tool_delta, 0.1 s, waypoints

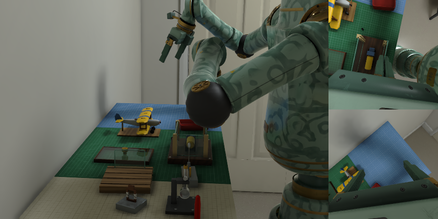R 27 194 1566, -40 89 23, 51 1 86, 110. L 126 311 1155, 4 91 41, 100 0 -8, 2. Base. Camera 429, 0 25 97, 100 -1 0

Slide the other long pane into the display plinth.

R500500500500500499500 L496500510501500500498 B500499500
